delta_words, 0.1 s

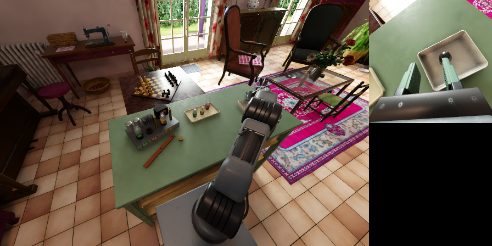R 436 532 736, 10 66 74, 99 -1 -12, 45. Base. Camera 652, 0 72 69, 100 0 0

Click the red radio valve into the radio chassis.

R left 42 up 12 near 4 tipnear 2 ccw 9 tipleft 1 B500500500
